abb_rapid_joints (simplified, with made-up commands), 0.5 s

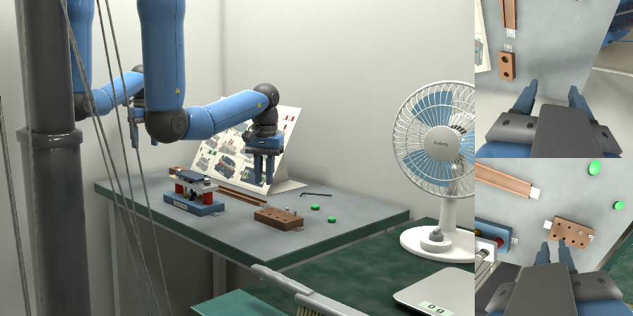R joints -3 -8 109 0 -102 -26, 386 -198 114, 0 1 -100, 49 -87 -1, 21. L joints 24 -14 120 0 -106 -114, 324 321 142, 0 0 -100, -100 0 0, 63. Torso joints 808. Base. Camera -602 -1268 511, 62 75 -23, 77 -64 0
T_ROB_R: MoveAbsJ [-3.0,-7.6,109.5,0.4,-101.9,-26.2], v10, fine, tool0;
T_ROB_R: g_MoveTo 20.7;
T_ROB_L: MoveAbsJ [23.6,-13.6,120.0,0.2,-106.4,-113.7], v10, fine, tool0;
T_ROB_L: g_MoveTo 62.9;
Set_torso [808.5];
Set_base [0.0,0.0,0.0];

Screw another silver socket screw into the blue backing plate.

T_ROB_R: MoveAbsJ [7.0,-4.0,102.3,-0.3,-98.3,-91.0], v150, fine, tool0;
Set_base [-0.1,0.0,0.0];
